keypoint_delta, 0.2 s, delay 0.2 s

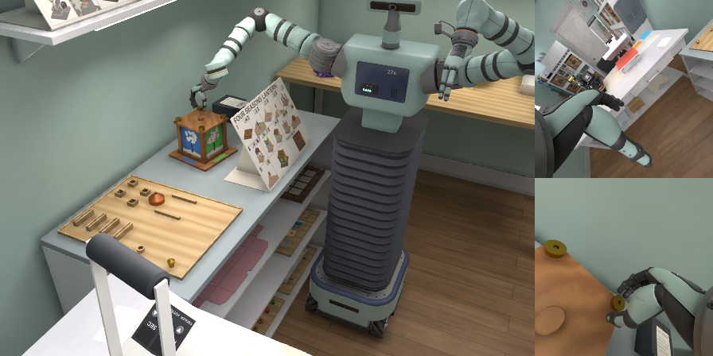R -272 863 1824, 0 100 1, -77 0 64, 35, tips 13 15 105, 20 63 106, 6 63 105. L 470 524 1216, 0 100 0, 45 0 90, 81, tips 13 10 103, 18 -89 104, 3 -90 105. Base. Camera 1036, 0 55 83, 100 0 0

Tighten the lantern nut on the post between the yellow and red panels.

R502500502503499539496500457t500506500i500494500m500496500 L500500500501499500501499500 B500500500
